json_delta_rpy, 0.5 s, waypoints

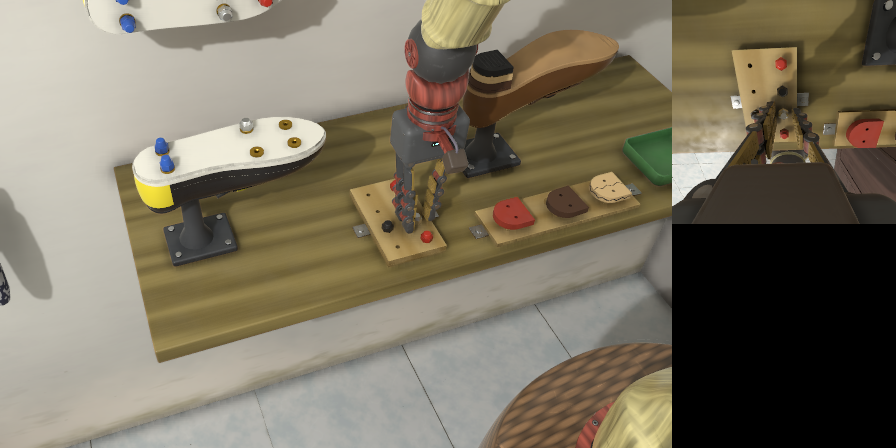R 543 -62 36, 1 0 -100, -12 -99 0, 26. Camera -60 391 787, 61 -32 -72, -45 -89 1

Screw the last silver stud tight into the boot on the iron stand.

{"arm": {"position": {"x": -0.2, "y": 0.8, "z": 0.2}, "grip": 0.07}}
